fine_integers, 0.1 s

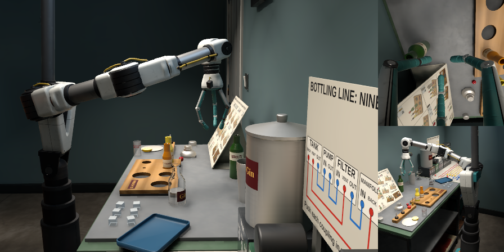R 688 -115 216, 5 1 -100, -78 62 -3, 48, tips 0 -30 199, 27 15 200, -26 15 199. Base. Camera 616 -1453 481, -2 98 -19, 100 2 -2
68815,-11530,21616,-13389,27854,-148,4791,0,-3041,19927,2650,1518,19978,-2596,1527,19938,0,0,0

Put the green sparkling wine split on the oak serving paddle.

74522,-12779,22833,-14193,27055,-564,4764,0,-3046,19924,2676,1570,19972,-2600,1540,19932,3,11,0
